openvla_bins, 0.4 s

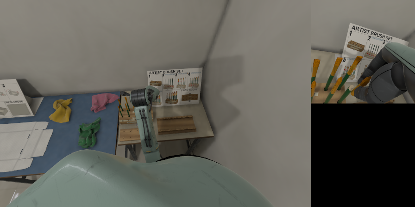R -48 -15 800, -10 49 87, 44 -76 48, 0, tips 20 42 149, 21 68 151, 8 53 80, -14 50 70. Base. Head 40 54. Camera 1677, 0 -58 -81

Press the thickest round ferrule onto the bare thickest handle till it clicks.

132 115 134 127 138 141 0 128 128 128 128 128 128 128 128 128 128 128 128 128 128 128 128 128
